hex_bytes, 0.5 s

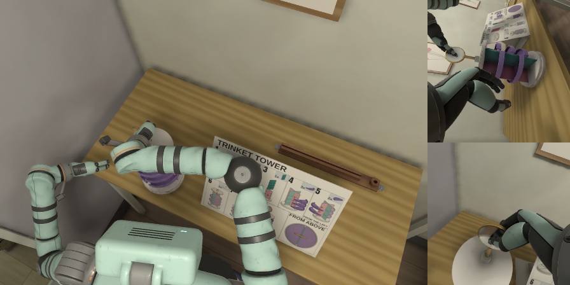R -275 883 487, -35 87 34, 59 -7 80, 1, tips 15 30 104, 21 43 106, 6 44 104. L -463 1051 458, 20 82 54, -95 29 -9, 26, tips 13 -20 105, 20 -58 106, 5 -59 105. Base. Camera 1222, -6 89 45, 100 6 0

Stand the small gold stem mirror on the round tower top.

7CE7FC851800800800FFF800800800800800800800800800800800800800800800AD7800800800800800800800800800800800800
